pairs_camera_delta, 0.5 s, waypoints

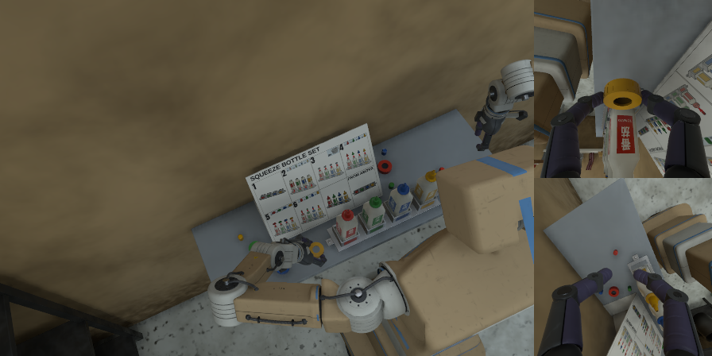R 627 -116 1343, 12 43 89, -11 90 -42, 28, tips 0 -22 146, 0 22 147. L 157 232 1467, 50 8 86, -61 -68 41, 42, tips 0 29 145, 0 -29 146. Base. Camera 2286, -13 -44 -89

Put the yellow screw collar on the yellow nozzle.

R: position x=+0 y=+0 z=+0 grip=+1 thumb thumb_x=+0 thumb_y=+0 thumb_z=+0 index index_x=+0 index_y=+0 index_z=+0 | L: position x=+121 y=-58 z=-120 rotation rx=+0.6 ry=+2.3 rz=+4.9 grip=-15 thumb thumb_x=+0 thumb_y=-23 thumb_z=-8 index index_x=+0 index_y=+34 index_z=-13 | base forward=+0 left=+0 turn_left=+0.0
